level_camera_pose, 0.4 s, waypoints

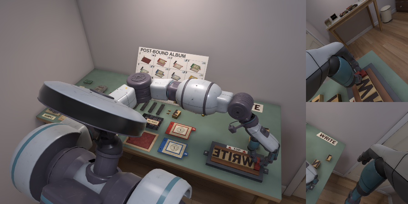R 549 517 466, 0 100 0, 50 0 87, 119, tips 21 -14 152, 30 130 154, 6 130 155. L 388 759 518, 0 100 -6, -85 3 52, 6, tips 21 -44 153, 29 -72 154, 6 -70 155. Camera 817, -4 64 77, 100 6 0
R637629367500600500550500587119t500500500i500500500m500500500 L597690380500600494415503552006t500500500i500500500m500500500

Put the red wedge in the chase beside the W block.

L596692378505600506415501553000t501483494i500511496m501510496
